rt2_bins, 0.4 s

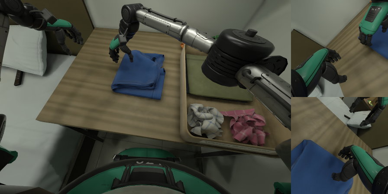R 574 133 852, 2 -17 -99, 17 97 -16, 66, tips 15 6 124, 21 87 125, 4 88 125, -13 88 122, -27 89 109. L 563 335 930, -1 1 -100, -97 26 1, 62, tips 15 -8 125, 21 -85 125, 4 -86 126, -12 -86 122, -27 -88 110. Base. Head 2 52. Camera 138 3 1254, 49 3 -87, 4 -100 -1

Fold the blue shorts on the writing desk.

0 125 131 109 127 129 127 77 128 128 128 128 128 128 128 128 128 128 128 128 128 128 128 128 128 128 128 128 128 89 128 128 128 128 128 128 128 128 128 128 128 128 128 128 128 128 128 128 128 128
